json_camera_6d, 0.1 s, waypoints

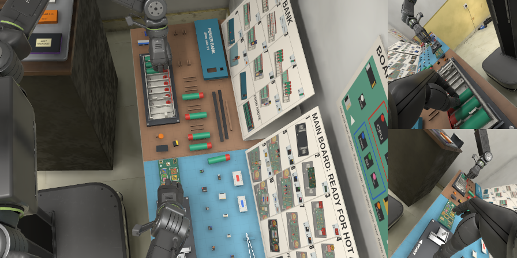R -73 198 1228, -1 40 92, -7 -91 40, 81, tips 13 -10 103, 18 89 104, 3 90 105, -11 90 102, -24 88 86. L -113 -189 1446, -1 40 92, -13 -91 40, 0, tips 13 -33 105, 16 -42 105, 5 -36 58, -8 -35 52, -18 -34 47. Base. Camera 2140, 1 -40 -92
{"right": {"position": [-0.073, 0.198, 1.228], "rotation": [-0.998, 0.060, -0.036, -0.069, -0.915, 0.397], "gripper": 0.081, "thumb": [0.013, -0.010, 0.103], "index": [0.018, 0.089, 0.104], "middle": [0.003, 0.090, 0.105], "ring": [-0.011, 0.090, 0.102], "little": [-0.024, 0.088, 0.086]}, "left": {"position": [-0.113, -0.189, 1.446], "rotation": [-0.992, 0.113, -0.055, -0.126, -0.909, 0.397], "gripper": 0.000, "thumb": [0.013, -0.033, 0.105], "index": [0.016, -0.042, 0.105], "middle": [0.005, -0.036, 0.058], "ring": [-0.008, -0.035, 0.052], "little": [-0.018, -0.034, 0.047]}, "base": [0.000, 0.000, 0.000]}

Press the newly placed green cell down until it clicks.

{"right": {"position": [-0.072, 0.197, 1.229], "rotation": [-0.998, 0.046, -0.032, -0.055, -0.914, 0.402], "gripper": 0.081, "thumb": [0.013, -0.010, 0.103], "index": [0.018, 0.089, 0.104], "middle": [0.003, 0.090, 0.105], "ring": [-0.011, 0.090, 0.102], "little": [-0.024, 0.088, 0.086]}, "left": {"position": [-0.115, -0.187, 1.453], "rotation": [-0.991, 0.120, -0.063, -0.135, -0.909, 0.395], "gripper": 0.000, "thumb": [0.014, -0.043, 0.102], "index": [0.016, -0.032, 0.101], "middle": [0.005, -0.036, 0.057], "ring": [-0.008, -0.034, 0.052], "little": [-0.018, -0.034, 0.047]}, "base": [0.000, 0.000, 0.000]}
